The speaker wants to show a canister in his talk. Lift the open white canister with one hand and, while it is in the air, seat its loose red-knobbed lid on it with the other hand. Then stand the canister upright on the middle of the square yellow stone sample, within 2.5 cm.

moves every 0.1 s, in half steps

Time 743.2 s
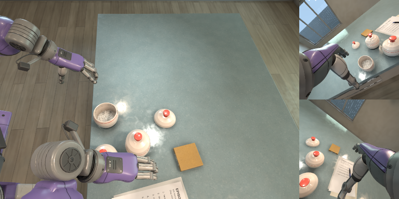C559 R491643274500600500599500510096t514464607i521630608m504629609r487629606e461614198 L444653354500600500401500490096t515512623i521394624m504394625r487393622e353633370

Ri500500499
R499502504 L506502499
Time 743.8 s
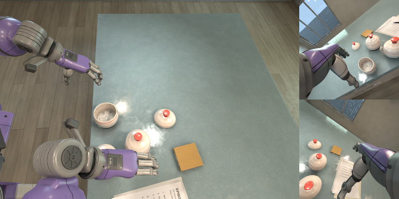C559 R492645279500600506600499509096t515464606i521630607m504630608r487631605e462615200 L450654353500600500400500491091t515506624i521401625m504400625r487399622e359633372

R501520552519504501500 L568516496501506498500t500487500i500512500m500512500r500512500
R502520550520504499500 L568516496504506498500t500488500i500511500m500512500r500512500e584536529
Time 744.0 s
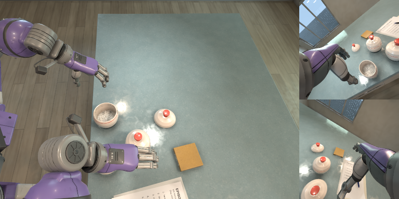C559 R492647285500599512600499508096t515464606i521630607m504630608r487631605e463617203 L457656353500600501400500493076t515499624i521408626m504407625r488407622e367635375

R502520550520504499500 L567518498502504497500t500496500i500501500m500501500r500506500e570522519
R502522550520504499500 L566518499501504498500t501482499i500509500m500506499r500506500e543470498
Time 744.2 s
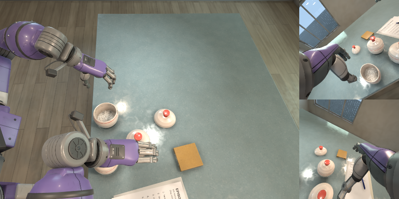C559 R492649290501598519600498506096t515464606i521630607m504630608r487631605e464618205 L464658353501600502400501495064t515493624i521413626m504413625r488414622e375638378

R501522552522504500500 L567518498501506498500t500496500i500504500m500504500e527430482
R501522552522504500500 L572516494502506497500i500503500m500505500e535424478
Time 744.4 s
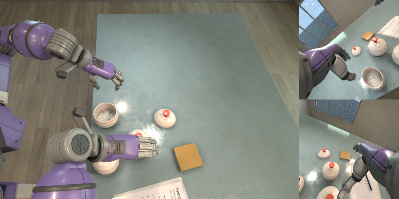C559 R492651294501597524600498505096t515464606i521630607m504630608r487631605e465621207 L469659353501600502400501496057t516486624i521416626m504413625r488415622e378630376

R502526564527506499500 L589520494502508497500t500495499i500504499m500503500e559434478
R503532577530506499500 L605526495502508497500t500503500i500500499m500501500e580444475
